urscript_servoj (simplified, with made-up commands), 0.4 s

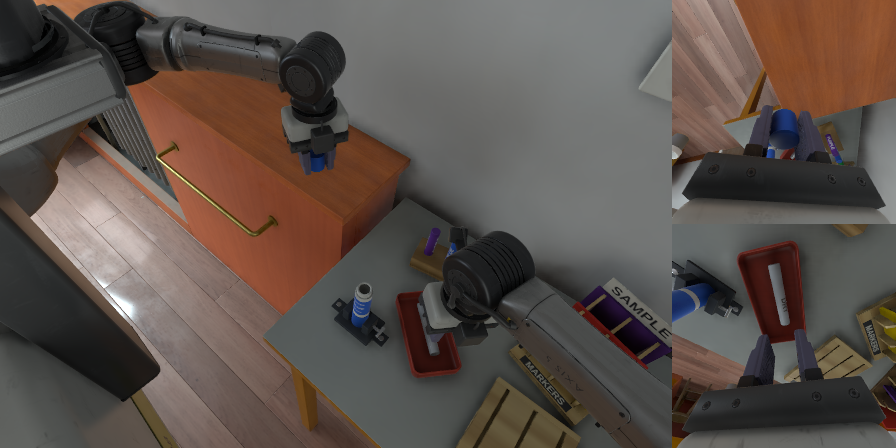R joints 88 44 -96 120 -97 81 -155, 441 -154 100, 4 5 -100, 79 -61 0, 28. L joints 89 43 -84 111 91 -94 133, 485 176 176, 1 0 -100, 91 -42 1, 29. Torso joints 347. Base. Camera 148 -204 650, 44 43 -79, 72 -70 2
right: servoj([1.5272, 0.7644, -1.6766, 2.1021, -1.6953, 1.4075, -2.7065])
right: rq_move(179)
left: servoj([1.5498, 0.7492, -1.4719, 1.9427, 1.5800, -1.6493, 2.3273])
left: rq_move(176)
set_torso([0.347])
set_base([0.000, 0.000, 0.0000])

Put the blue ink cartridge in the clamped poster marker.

right: servoj([1.5669, 0.6058, -1.6274, 1.8481, -1.6066, 1.4789, -2.5376])
right: rq_move(166)
left: servoj([1.5495, 0.7487, -1.4720, 1.9435, 1.5799, -1.6494, 2.3284])
left: rq_move(198)
set_base([0.000, 0.000, 0.0002])
